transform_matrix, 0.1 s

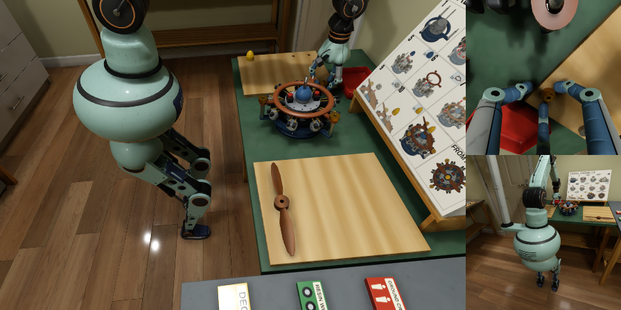R 556 0 830, -2 4 -100, -21 98 4, 40, tips 0 -28 146, 24 14 147, -24 14 146. Base. Camera 204 -758 1342, 2 67 -74, 100 -8 -4
matrix: -0.977 -0.213 -0.017 0.556 -0.214 0.976 0.038 0.000 0.009 0.040 -0.999 0.830; gripper: 0.040; thumb: 0.000 -0.028 0.146; index: 0.024 0.014 0.147; middle: -0.024 0.014 0.146
base: 0.000 0.000 0.000

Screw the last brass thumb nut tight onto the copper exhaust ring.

matrix: -0.977 -0.211 -0.042 0.557 -0.215 0.967 0.140 -0.003 0.011 0.145 -0.989 0.829; thumb: 0.000 -0.027 0.146; middle: -0.025 0.014 0.146
